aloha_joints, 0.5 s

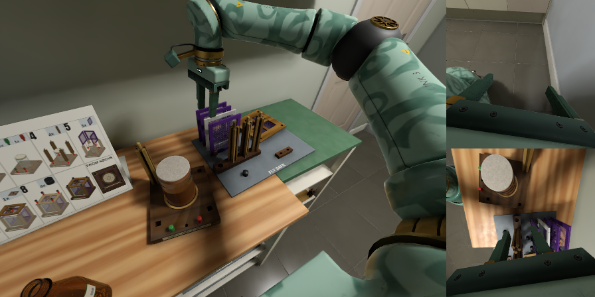R joints 115 35 -95 83 -110 112 -92, 547 -184 1097, 1 10 -100, 97 23 3, 43. L joints -5 25 -55 39 70 -63 17, -97 336 468, -71 -1 -71, 12 98 -13, 110. Torso joints 312. Base. Head -27 44. Camera 149 -37 1351, 64 -32 -70, -45 -89 0
[-0.085, 0.440, -0.955, 0.688, 1.222, -1.108, 0.293, 1.00, 2.005, 0.613, -1.660, 1.445, -1.921, 1.953, -1.607, 0.39, 0.312, 0.000, 0.000, 0.000, -0.465, 0.773]

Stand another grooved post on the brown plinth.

[-0.085, 0.440, -0.955, 0.688, 1.221, -1.108, 0.293, 1.00, 2.029, 0.775, -1.780, 1.522, -1.973, 1.951, -1.866, 0.39, 0.312, 0.000, 0.000, 0.000, -0.464, 0.772]
